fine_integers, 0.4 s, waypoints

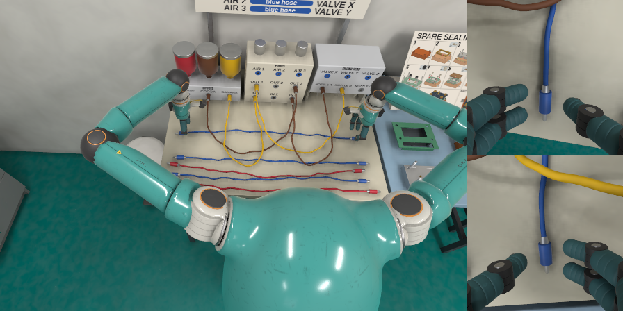R 479 -279 50, 0 -2 -100, 100 -5 0, 31, tips 0 -25 145, 12 24 147, -12 24 147. L 485 358 51, 2 2 -100, -99 -13 -2, 31, tips 0 25 145, 12 -23 147, -12 -23 147. Base. Camera -169 184 951, 51 -1 -86, 2 -100 2
47882,-27926,5011,22580,21573,-226,3145,0,-2488,14545,1151,2371,14674,-1151,2363,14658,48471,35783,5096,-23397,20562,40,3128,0,2501,14548,1152,-2326,14656,-1151,-2348,14664,0,0,0

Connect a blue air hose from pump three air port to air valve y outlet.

47864,-27786,2529,22293,21867,-222,2171,0,-1988,14545,1151,1871,14674,-1151,1863,14658,48343,36115,2599,-23662,20256,43,2154,0,2001,14548,1152,-1826,14656,-1152,-1848,14664,9,1,1
